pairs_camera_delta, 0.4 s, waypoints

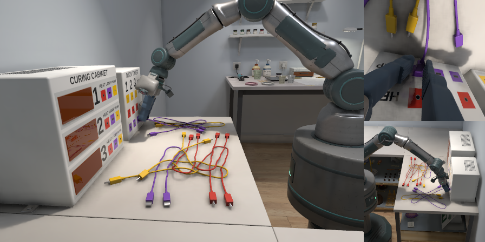R -160 -14 935, -35 93 14, -5 13 -99, 21. Base. Camera 314, -3 -95 -30

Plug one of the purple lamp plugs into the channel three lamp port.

position x=+2 y=-7 z=-2 rotation rx=-0.1 ry=-0.1 rz=+0.4 | base forward=+0 left=+0 turn_left=+0.0
